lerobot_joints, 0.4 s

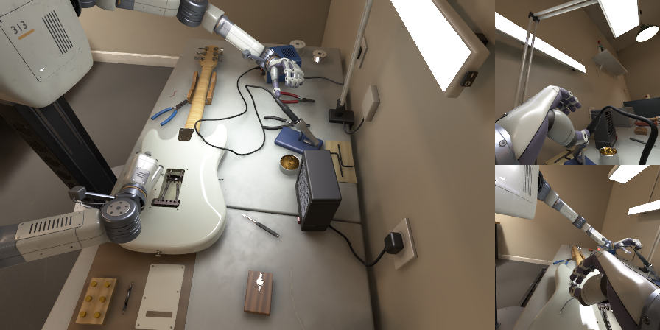R joints 43 55 -63 97 139 -70 -65, 382 -131 109, -49 49 -72, 11 86 50, 8, tips 15 34 124, 24 57 126, 7 57 125, -10 43 55, -22 42 51. L joints 62 43 -90 46 32 65 75, 688 247 164, 31 -90 -31, -51 12 -85, 46, tips 15 -16 125, 21 -77 125, 4 -78 125, -12 -78 121, -28 -79 109. Torso joints 641. Base. Camera 806 -482 716, -19 58 -79, 95 31 0
{"right_j1.pos": 42.9, "right_j2.pos": 54.6, "right_j3.pos": -62.7, "right_j4.pos": 96.9, "right_j5.pos": 139.5, "right_j6.pos": -69.7, "right_j7.pos": -64.9, "right_grip.pos": 9, "right_thumb_x.pos": 15.4, "right_thumb_y.pos": 33.8, "right_thumb_z.pos": 124.1, "right_index_x.pos": 24.1, "right_index_y.pos": 57.3, "right_index_z.pos": 125.6, "right_middle_x.pos": 6.7, "right_middle_y.pos": 57.1, "right_middle_z.pos": 125.3, "right_ring_x.pos": -10.0, "right_ring_y.pos": 42.9, "right_ring_z.pos": 55.5, "right_little_x.pos": -22.0, "right_little_y.pos": 42.1, "right_little_z.pos": 50.5, "left_j1.pos": 62.2, "left_j2.pos": 42.6, "left_j3.pos": -89.8, "left_j4.pos": 46.1, "left_j5.pos": 32.5, "left_j6.pos": 65.4, "left_j7.pos": 75.1, "left_grip.pos": 48, "left_thumb_x.pos": 14.8, "left_thumb_y.pos": -16.4, "left_thumb_z.pos": 124.6, "left_index_x.pos": 21.1, "left_index_y.pos": -77.2, "left_index_z.pos": 125.5, "left_middle_x.pos": 4.3, "left_middle_y.pos": -77.5, "left_middle_z.pos": 125.1, "left_ring_x.pos": -12.3, "left_ring_y.pos": -77.7, "left_ring_z.pos": 121.4, "left_little_x.pos": -28.0, "left_little_y.pos": -79.3, "left_little_z.pos": 109.4, "t1.pos": 640.7, "forward.pos": 0.0, "left.pos": 0.0, "turn_left.pos": 0.0}

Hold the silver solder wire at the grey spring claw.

{"right_j1.pos": 43.0, "right_j2.pos": 54.5, "right_j3.pos": -62.7, "right_j4.pos": 96.8, "right_j5.pos": 139.4, "right_j6.pos": -69.6, "right_j7.pos": -64.8, "right_grip.pos": 0, "right_thumb_x.pos": 16.4, "right_thumb_y.pos": 45.4, "right_thumb_z.pos": 120.7, "right_index_x.pos": 23.1, "right_index_y.pos": 51.0, "right_index_z.pos": 123.5, "right_middle_x.pos": 5.8, "right_middle_y.pos": 51.0, "right_middle_z.pos": 122.2, "right_ring_x.pos": -10.2, "right_ring_y.pos": 42.7, "right_ring_z.pos": 55.6, "right_little_x.pos": -21.4, "right_little_y.pos": 41.7, "right_little_z.pos": 50.9, "left_j1.pos": 62.1, "left_j2.pos": 42.4, "left_j3.pos": -89.8, "left_j4.pos": 45.5, "left_j5.pos": 32.5, "left_j6.pos": 65.7, "left_j7.pos": 75.2, "left_grip.pos": 48, "left_thumb_x.pos": 15.1, "left_thumb_y.pos": -16.5, "left_thumb_z.pos": 124.8, "left_index_x.pos": 21.7, "left_index_y.pos": -77.0, "left_index_z.pos": 125.6, "left_middle_x.pos": 4.9, "left_middle_y.pos": -77.2, "left_middle_z.pos": 125.4, "left_ring_x.pos": -12.3, "left_ring_y.pos": -77.6, "left_ring_z.pos": 121.5, "left_little_x.pos": -27.9, "left_little_y.pos": -79.4, "left_little_z.pos": 109.4, "t1.pos": 640.6, "forward.pos": 0.0, "left.pos": -0.1, "turn_left.pos": 0.0}
